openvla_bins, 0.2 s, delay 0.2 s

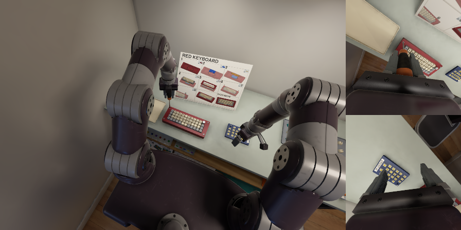R 362 129 820, 0 50 87, -89 39 -23, 88. L -21 -113 895, 0 50 87, 100 1 -1, 30. Base. Head 24 60. Camera 1751, 0 -50 -87

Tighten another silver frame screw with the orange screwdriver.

128 128 128 128 128 128 240 128 126 125 128 128 128 0 128 128 128 128 128
